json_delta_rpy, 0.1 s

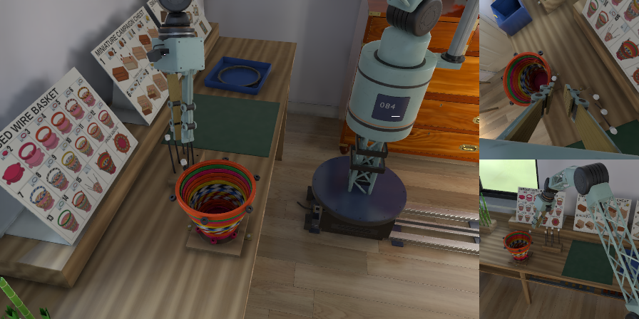R 760 -650 260, 37 9 -93, -55 -78 -30, 27. Base. Camera 1506 -341 859, -74 -15 -66, -20 98 0

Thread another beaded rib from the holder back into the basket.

{"arm": {"position": {"x": -19.4, "y": -2.3, "z": 0.2}, "rotation": {"roll": -2.5, "pitch": 0.4, "yaw": 2.1}}}
